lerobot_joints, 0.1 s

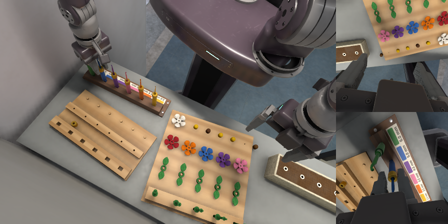R joints 5 34 27 120 71 0 13, 334 -211 117, -1 0 -100, -100 -2 1, 24. L joints 40 -2 25 142 -1 14 -38, 208 312 246, 0 1 -100, 0 -100 -1, 94. Torso joints 809. Base. Camera 499 199 663, -36 -23 -91, -70 71 10
{"right_j1.pos": 4.8, "right_j2.pos": 33.8, "right_j3.pos": 27.0, "right_j4.pos": 119.6, "right_j5.pos": 71.1, "right_j6.pos": 0.2, "right_j7.pos": 13.0, "right_grip.pos": 26, "left_j1.pos": 39.6, "left_j2.pos": -1.6, "left_j3.pos": 24.8, "left_j4.pos": 142.2, "left_j5.pos": -1.3, "left_j6.pos": 14.4, "left_j7.pos": -38.2, "left_grip.pos": 100, "t1.pos": 809.2, "forward.pos": 0.0, "left.pos": 0.0, "turn_left.pos": 0.0}

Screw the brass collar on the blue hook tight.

{"right_j1.pos": 4.7, "right_j2.pos": 34.3, "right_j3.pos": 26.5, "right_j4.pos": 119.8, "right_j5.pos": 56.3, "right_j6.pos": 0.0, "right_j7.pos": -0.6, "right_grip.pos": 26, "left_j1.pos": 39.5, "left_j2.pos": -1.6, "left_j3.pos": 24.8, "left_j4.pos": 142.2, "left_j5.pos": -1.4, "left_j6.pos": 14.4, "left_j7.pos": -38.2, "left_grip.pos": 100, "t1.pos": 809.2, "forward.pos": 0.1, "left.pos": 0.0, "turn_left.pos": 0.0}
